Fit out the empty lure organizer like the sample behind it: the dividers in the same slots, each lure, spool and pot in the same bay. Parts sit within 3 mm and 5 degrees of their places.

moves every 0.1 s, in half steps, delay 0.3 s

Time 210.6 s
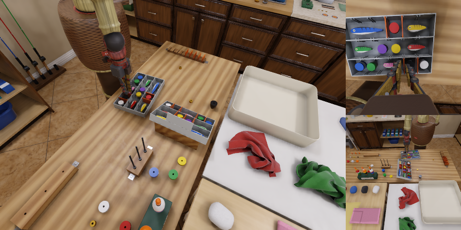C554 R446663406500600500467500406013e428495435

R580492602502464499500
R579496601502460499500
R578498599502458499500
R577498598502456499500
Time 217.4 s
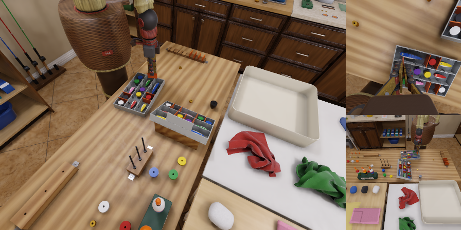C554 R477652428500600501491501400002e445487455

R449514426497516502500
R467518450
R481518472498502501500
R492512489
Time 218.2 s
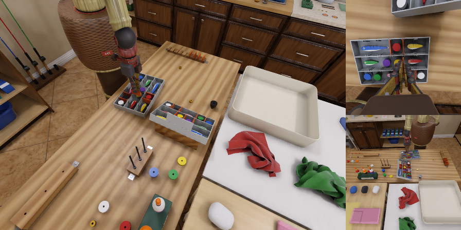C554 R459657401500600501467501406002e434493437

R499500498
R500502500
R498504501
R498504501
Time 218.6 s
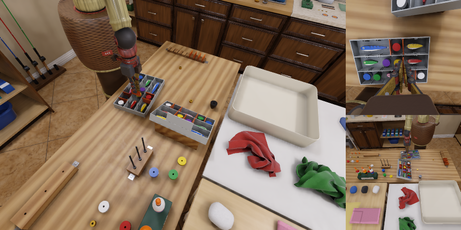C554 R459657401500600500467500406002e434493437

R497506502
R498506501
R497508502
R498508501
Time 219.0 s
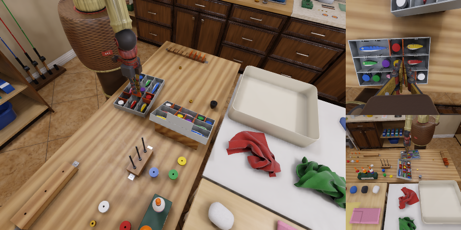C554 R459658401500600500467500406002e434494437

R497508502
R496506501
R496506501
R497508500
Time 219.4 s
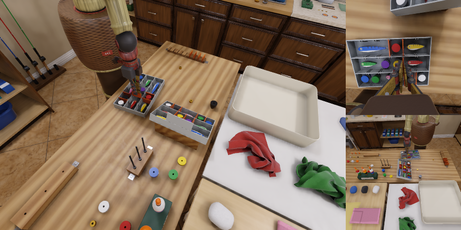C554 R459661401500600500467500406002e435496436

R498508501
R498508501
R497506502
R496506501
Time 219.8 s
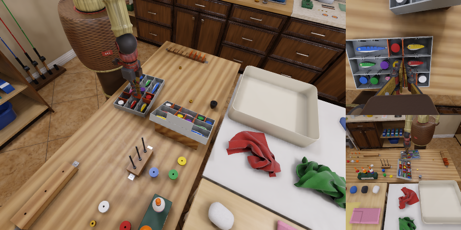C554 R459662401500600500467500406002e435498435

R497506500
R498506501500500500510
R498502501500500500507
hold
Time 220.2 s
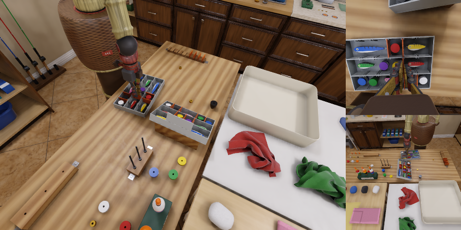C554 R459665401500600500467500406002e436499434

hold
hold
hold
hold
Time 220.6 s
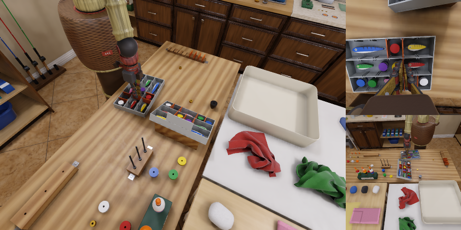C554 R459666400500600500467500406002e436500434

hold
hold
hold
hold
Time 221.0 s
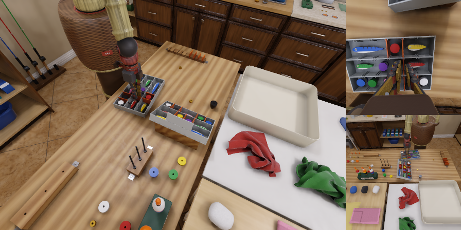C554 R459666401500600500467500406013e436500434

R497480502
R500466507
R515460524500496500500
R532466549500488500500
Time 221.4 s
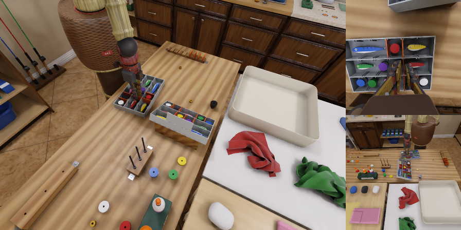C554 R459666401500600500467500406013e436500434

R555476576500480500500
R569484594500472500500
R573492603500466500500
R575496602502462499500
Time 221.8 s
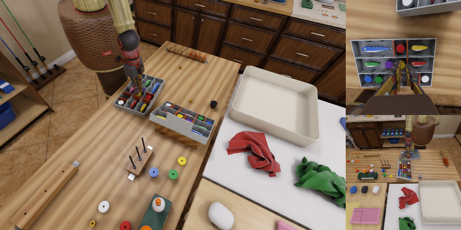C554 R462660405500600500470500405013e437495439

R572498601502458499500
R571498600502454499500
R571496600502452499500
R571496600502450499500
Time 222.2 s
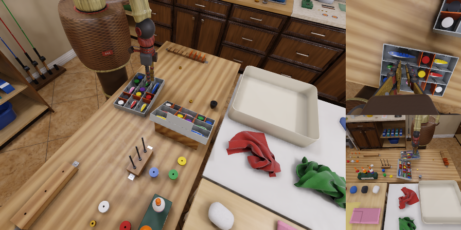C554 R475658422499600499488499401013e447492452

R572496598502450499500
R572498598502450499500
R572498598503450498500
R569498598503450498500
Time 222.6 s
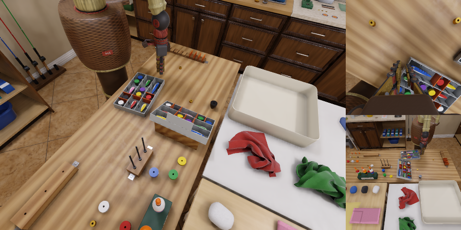C554 R490658442499600499520499402013e457492465

R569496598502450499500
R572496598502452499500
R576496600502454499500
R573498603502458499500
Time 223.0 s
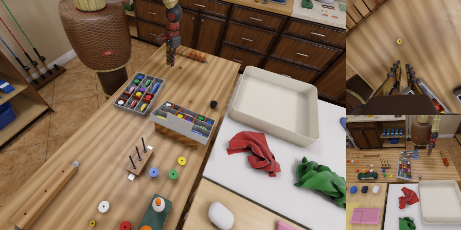C554 R506658465500600499556500417013e465494478

R574498604502462499500
R575498602502468499500
R566500593502474499500
R556500578503482498500
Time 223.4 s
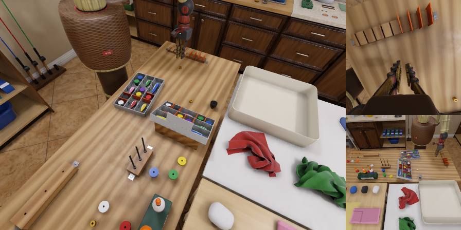C554 R521658485499600499579500439013e472497492

R538504557503490498500
R525504536
R509504516
hold
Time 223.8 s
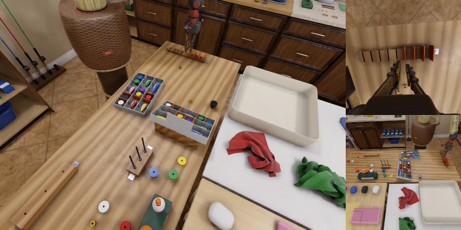C554 R534659502499600499589500454013e478502503

hold
R498496501500500500500
hold
R498498501
